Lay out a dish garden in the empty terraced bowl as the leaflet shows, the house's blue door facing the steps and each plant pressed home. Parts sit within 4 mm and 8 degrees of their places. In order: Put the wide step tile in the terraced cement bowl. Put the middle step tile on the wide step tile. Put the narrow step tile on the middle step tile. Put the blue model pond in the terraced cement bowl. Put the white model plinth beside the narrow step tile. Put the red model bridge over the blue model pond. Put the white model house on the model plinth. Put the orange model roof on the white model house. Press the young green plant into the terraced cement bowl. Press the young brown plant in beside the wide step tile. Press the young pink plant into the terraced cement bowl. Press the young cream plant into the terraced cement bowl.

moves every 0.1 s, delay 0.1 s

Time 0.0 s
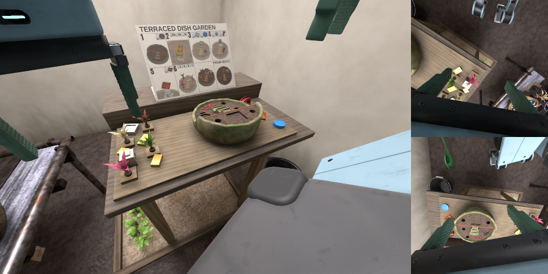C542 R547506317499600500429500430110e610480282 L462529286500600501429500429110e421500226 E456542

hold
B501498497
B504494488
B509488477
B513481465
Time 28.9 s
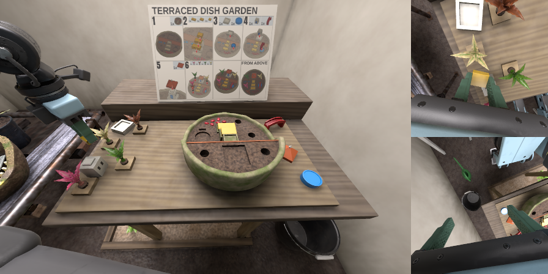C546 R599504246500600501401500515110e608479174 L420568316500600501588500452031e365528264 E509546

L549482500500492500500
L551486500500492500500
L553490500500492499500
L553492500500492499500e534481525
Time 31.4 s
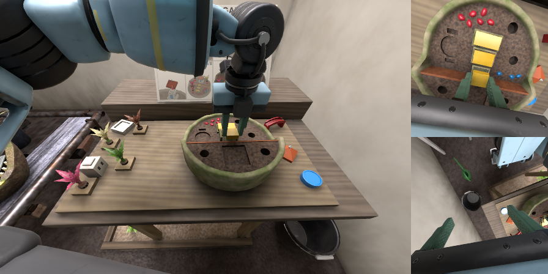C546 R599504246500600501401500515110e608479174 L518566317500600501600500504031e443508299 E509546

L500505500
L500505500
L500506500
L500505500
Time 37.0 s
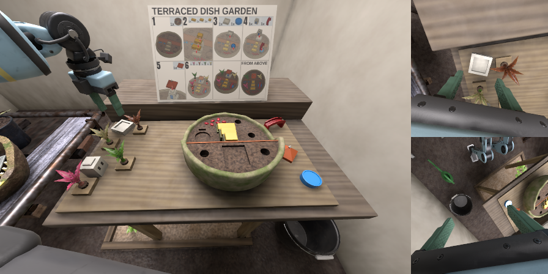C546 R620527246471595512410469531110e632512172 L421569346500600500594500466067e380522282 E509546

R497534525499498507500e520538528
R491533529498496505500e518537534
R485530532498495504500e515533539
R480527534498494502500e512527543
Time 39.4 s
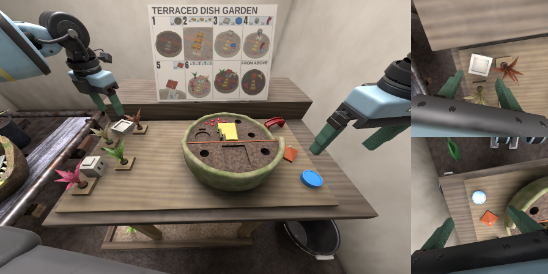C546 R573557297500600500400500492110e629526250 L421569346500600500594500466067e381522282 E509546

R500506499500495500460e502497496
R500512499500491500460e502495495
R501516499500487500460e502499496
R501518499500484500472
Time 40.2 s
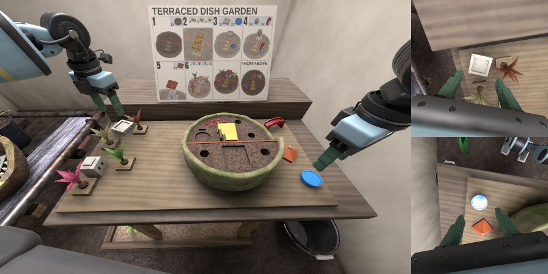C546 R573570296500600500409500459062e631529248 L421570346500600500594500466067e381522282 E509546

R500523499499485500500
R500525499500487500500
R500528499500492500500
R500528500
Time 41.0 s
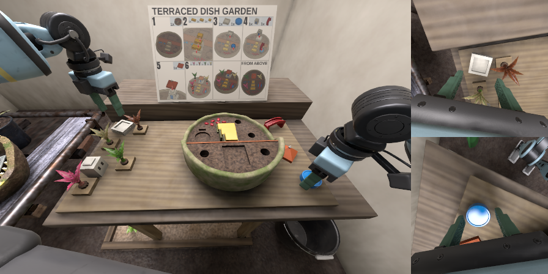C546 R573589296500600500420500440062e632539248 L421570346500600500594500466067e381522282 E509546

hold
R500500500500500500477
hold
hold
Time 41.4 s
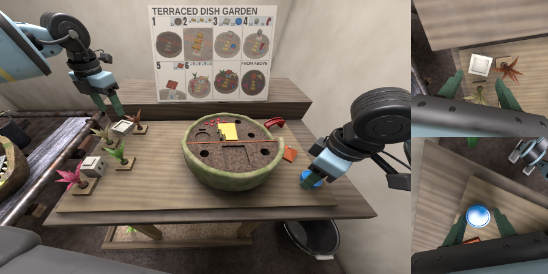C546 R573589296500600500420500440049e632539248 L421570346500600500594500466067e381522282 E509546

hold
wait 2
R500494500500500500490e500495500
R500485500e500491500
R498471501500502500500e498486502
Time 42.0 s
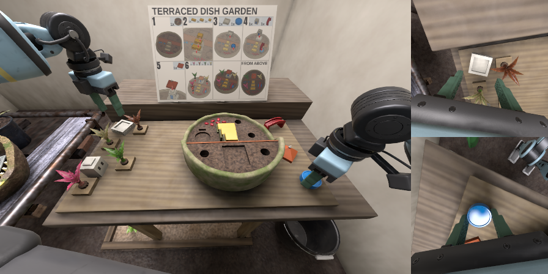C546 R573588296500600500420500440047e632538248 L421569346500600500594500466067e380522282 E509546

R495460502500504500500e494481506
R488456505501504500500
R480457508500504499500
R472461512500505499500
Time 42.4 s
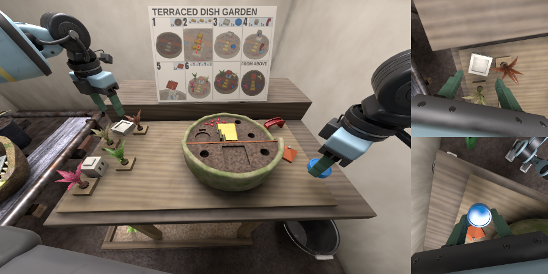C546 R570573297500600500417500444047e630531250 L421570346500600500594500466067e381523282 E509546

R465465514500505500500
R461472516500505500500e468479528
R458479517501504500500e465480527
R455485518501504500500e462485527
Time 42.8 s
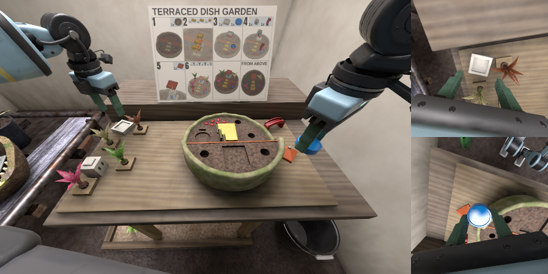C546 R556557303500600500413500450047e618521262 L421569346500600500594500466067e381522282 E509546

R454489519501505500500e459487526
R454495519500505500500e458491524
R453499519500504500500e457493521
R453503519501504500500
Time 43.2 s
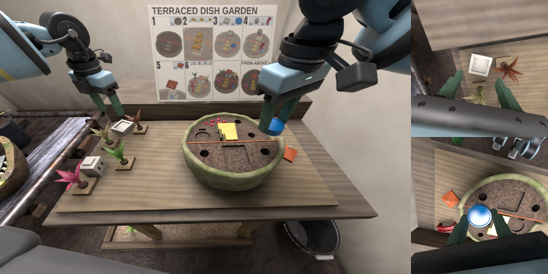C546 R536552311501600500410500456047e600516273 L421569346500600500594500466067e381522282 E509546

R453506519501505500500
R454510519501505501500
R455515518501504501500
R459520517501504500500e458507510
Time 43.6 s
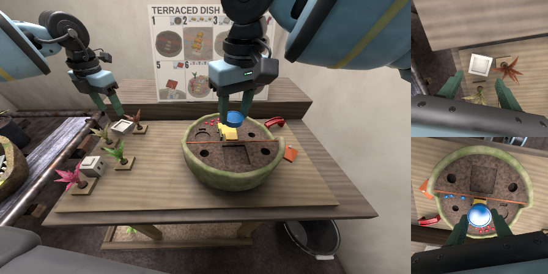C546 R516554319501600499407500462047e579515281 L421569346500600500594500466067e381522282 E509546

R463524516501504500500e462508507
R473525512501503500500
R484525507501503500500
R492518504
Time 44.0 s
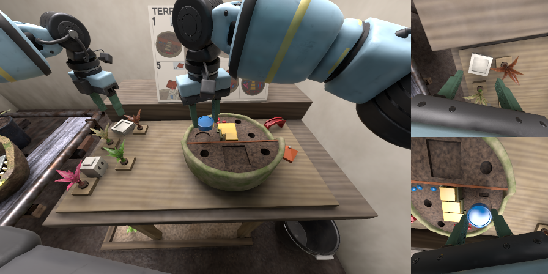C546 R499566325501600500405501468047e562521285 L421570346500600500594500466067e381522282 E509546

R497512502500501501500
hold
R501502500
hold
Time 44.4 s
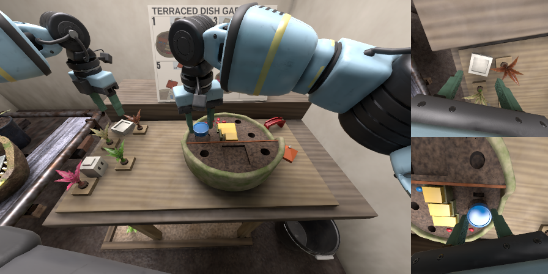C546 R497570326501600500405501470047e561523285 L421569346500600500594500466067e381522282 E509546

hold
R501502500500500501500
R502504500501501502500
R502505499
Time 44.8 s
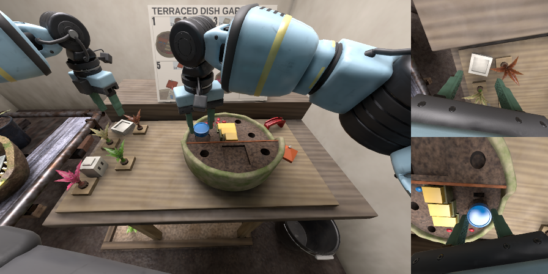C546 R498571326500600500405500470047e562523286 L421569346500600500594500466067e381522282 E509546

R502506499500501501500
R501508500
R500508500
R500507500
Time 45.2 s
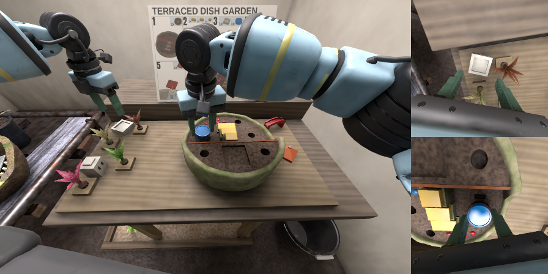C546 R499573326498600501404499472047e564525286 L421569346500600500594500466067e381522282 E509546

R500506500
R500506500
R500506500
R500506500
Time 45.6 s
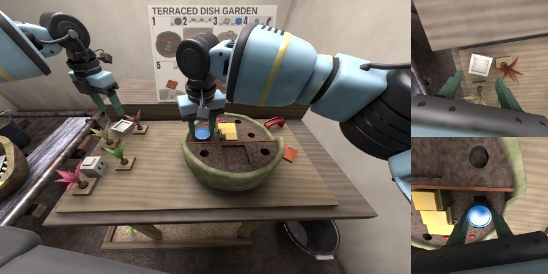C546 R498577326498600501404499472047e565527286 L421569346500600500594500466067e381522282 E509546

R500506500
hold
hold
R500501500500500500510
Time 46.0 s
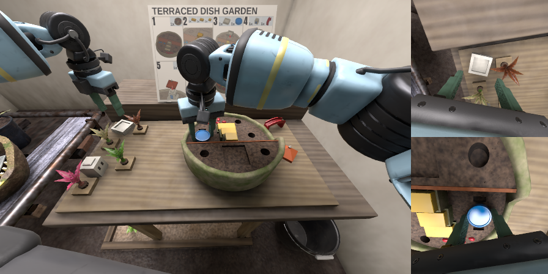C546 R498578326498600501404499472047e565527286 L421569346500600500594500466067e381522282 E509546

R500501500500500500509
hold
R500498500 L500501500
R501492500500502500500 L500505500
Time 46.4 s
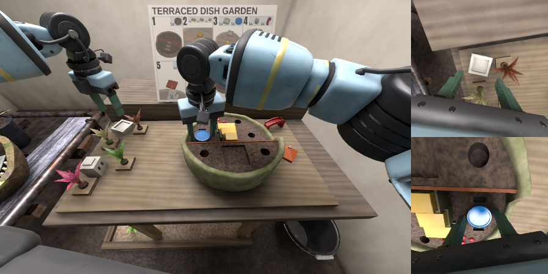C546 R498578326499600501404499472056e565527286 L421569346500600500594500466067e381522282 E509546

R502485501500505500500e502489498 L500511499
R509477503500510500500e505484496 L499522499
R516472505500515500500 L499531498
R522474508500518500500 L500532499
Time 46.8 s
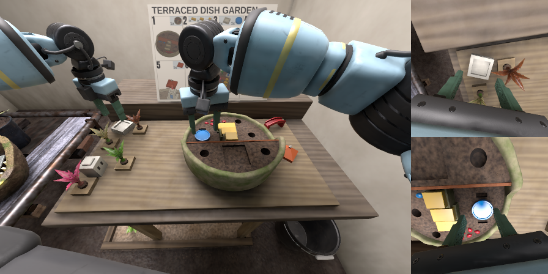C546 R502568327499600501401499486056e567521285 L420578346500600500594500466067e379526282 E509546

R527478510500519500500 L500527500501500500500e498507500
R530483512500519500500 L499520500e498503499
R532486512500519500480 L500512500
R532489512500519500500 L500506500
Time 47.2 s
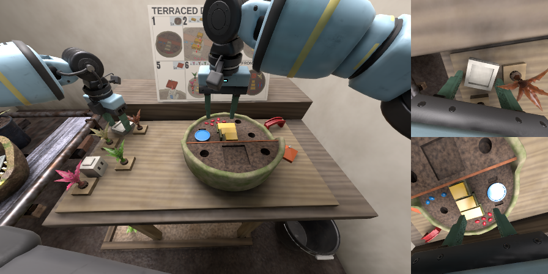C546 R515561332499600501401499514052e573518283 L420587346500600501594500466067e379529282 E509546

R533490513500519500500 L500503500500500500482
R533491513500518500500
R533492513500518500500
R534494513500519500500
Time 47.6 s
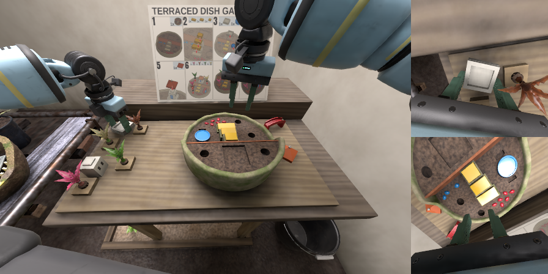C546 R528557337499600501408499538036e579517282 L420588346500600501594500466058e379529282 E509546

R534495513500519500500e512496495
R534496513500518500500e510496496
R534497513500518499500e508498497
R534500513500519499500
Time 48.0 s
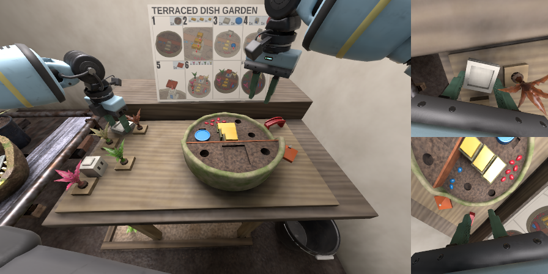C546 R543555343499600500422499563036e584516280 L420588346500600501594500466057e379529282 E509546

R534501513500519500500
R534503513500518500500
R533505513500518500500
R530509512501518499500
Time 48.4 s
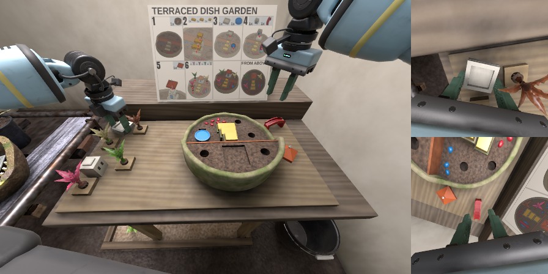C546 R557556349499600500443500582036e587517280 L420588346500600501594500466057e379529282 E509546

R526511510501516499500
R517512507500511500500
R508510504500507500500
R502506501
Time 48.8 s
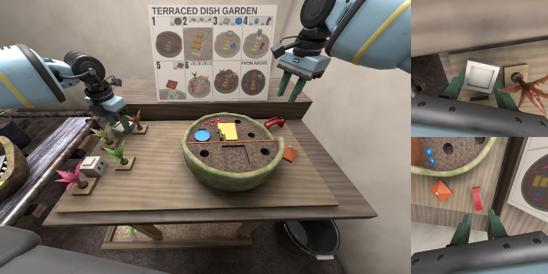C546 R567561352500600500461500592036e588520280 L420588346500600501594500466057e379529282 E509546

hold
R499500500500500500500
hold
hold
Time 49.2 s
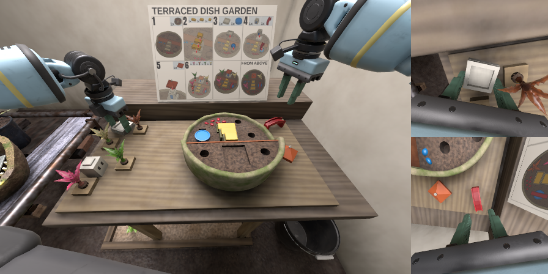C546 R567562353500600500463500593036e588520280 L420588346500600501594500466057e379529282 E509546

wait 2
L500493500
L499486500
L494479501
L490475502
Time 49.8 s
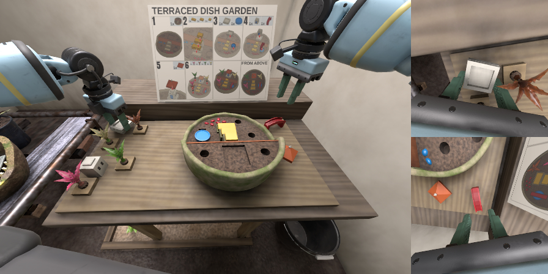C546 R567562353500600500463500593036e588520280 L420585346500600501594500466057e379528282 E509546

L488474501
L490475501
L499475499500499500500
L510474495500498500500
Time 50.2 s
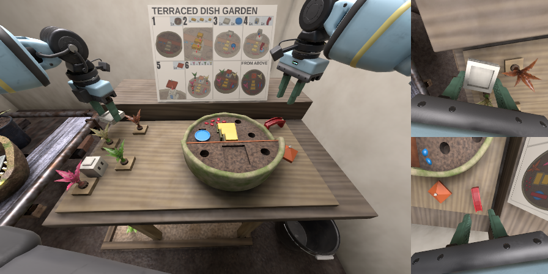C546 R567562353500600500463500593036e588520280 L416574346500600501594500466057e378525280 E509546

L523475490500497500500
L533478485499496501500e510484504
L542481481499495500500
L546484478500495500500
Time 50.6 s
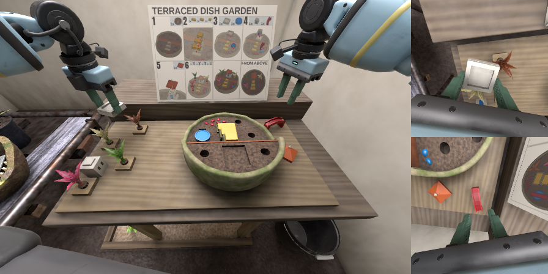C546 R567562353500600500463500593036e588520280 L425564342500600500595500470057e380520281 E509546

L548487477500495500500
L548489478500495500500
L549492478500495500500e521486510
L549494477500495499500e524486511
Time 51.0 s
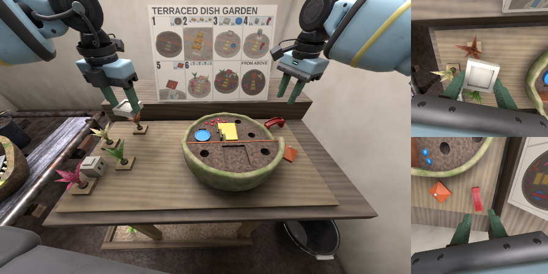C546 R567562353500600500463500593036e588520280 L448557332499600501598501479057e390513286 E509546

L549495477500495499500e526486511
L549496477499495499500e528487511
L550497477499495500500e532489512
L549498477500495500500e534498515
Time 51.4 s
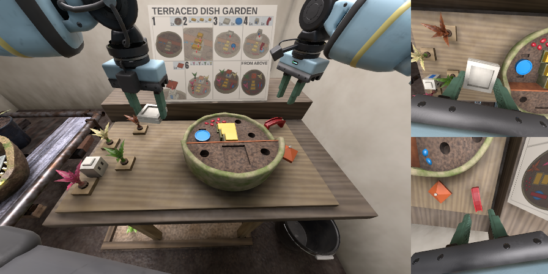C546 R567562353500600500463500593036e588520280 L467556323500600500599500485057e399509290 E509546

L549499478500495499500
L549501478500495499500
L550502477500495500500
L549504476500495500500
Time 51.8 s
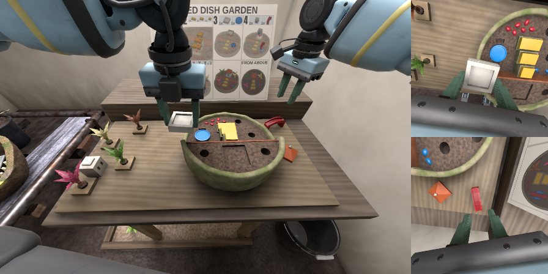C546 R567562352500600500463500593036e588520280 L488555313500600500600500493057e415506295 E509546

L548506477500495499500
L545508479500495499500
R500500500 L538510483500496500500
L529512487500497500500
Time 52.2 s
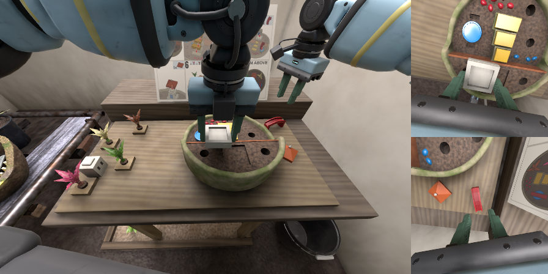C546 R567562352500600500463500593036e588520280 L509558304500600500600500501057e433504297 E509546

L517512492
L508509496500499499500e507500500
L502505498
hold
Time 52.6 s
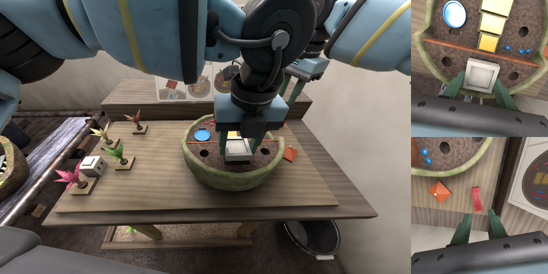C546 R567562353500600500463500593036e588520280 L518563300500600500600500504057e442505298 E509546

hold
L500499501
hold
L501501500
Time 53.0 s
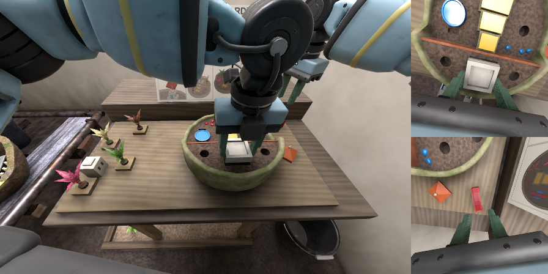C546 R567562353500600500463500593036e588521280 L518563300501600500600499504057e442505298 E509546

L501502501
L500504501500500501500
L500505500
L500506500
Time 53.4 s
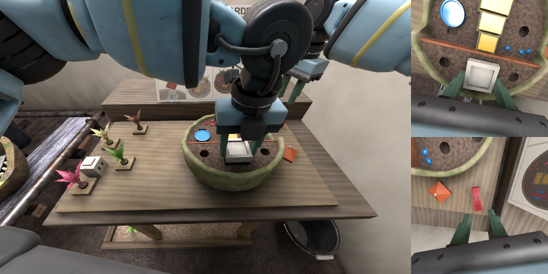C546 R567562353500600500463500593036e588521280 L519565300500600500600500504057e443506298 E509546

L500506500
L500506500
L500505500
hold
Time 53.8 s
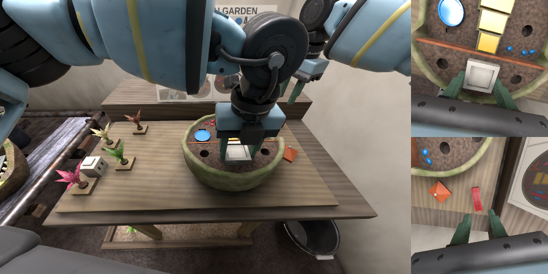C546 R567562353500600500463500593036e588520280 L519567300500600500600500504057e443507299 E509546

hold
L500500500499500500510
L500500500499500500509
L500500500500500500500
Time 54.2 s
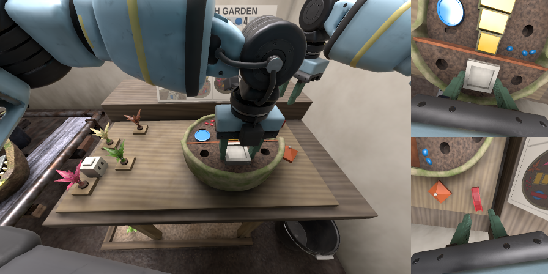C546 R567562353500600500463500593036e588521280 L519567300500600500600500504060e443507299 E509546

R500501500 L500498500
R500506499500501500500 L499493500
R499514497500502500500 L495487500
R499527496500504500500e512509497 L482484501
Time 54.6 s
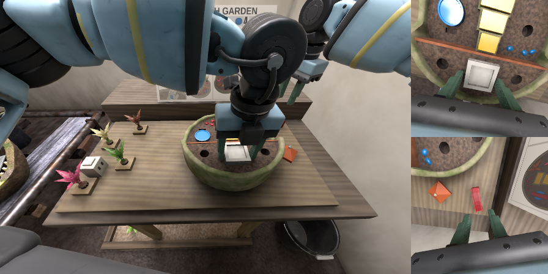C546 R567563352500600500463500593036e589521280 L518566300500600500600500504066e442507299 E509546

R498538495501505500500e515513497 L468485501
R498539497e512517499 L456489502
R499535499e507516500 L449493502e450509499
R500524500 L446496502e448515498
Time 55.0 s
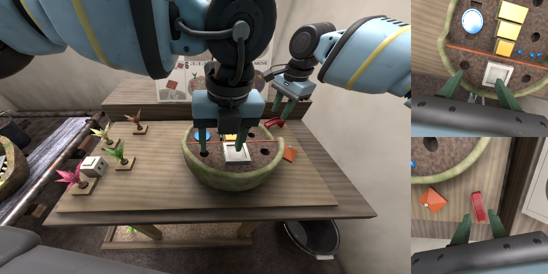C546 R566579351500600500468500595036e595528279 L503560300500600500600500504066e424506297 E509546

R500515500 L445500502500500500488e446513492
R500507500 L446501501e447511487
R500504500500500500477 L446502501e450511483
L446503502e451511479
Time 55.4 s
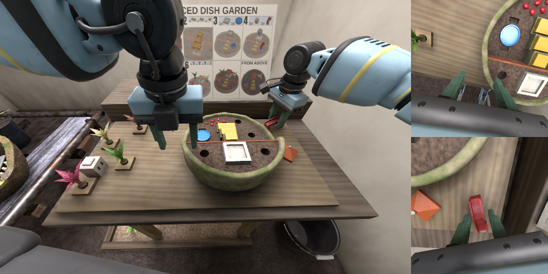C546 R566585351500600500468500595036e595530279 L482559301501600501600499504054e406510294 E509546

L445505502
L446506502
L446508501
L447508501
